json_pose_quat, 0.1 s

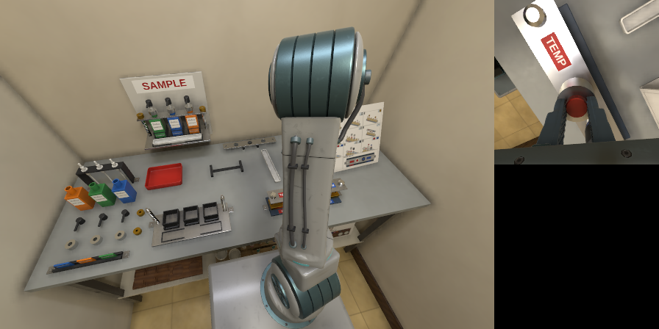R 373 -160 145, 0 0 -100, 93 -37 0, 23. Base. Head -12 49. Camera -2 135 735, 65 -13 -75, -20 -98 0
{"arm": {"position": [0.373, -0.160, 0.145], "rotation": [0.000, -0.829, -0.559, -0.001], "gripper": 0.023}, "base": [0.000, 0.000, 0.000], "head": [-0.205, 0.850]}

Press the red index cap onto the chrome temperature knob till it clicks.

{"arm": {"position": [0.373, -0.160, 0.142], "rotation": [0.001, -0.829, -0.559, 0.001], "gripper": 0.000}}
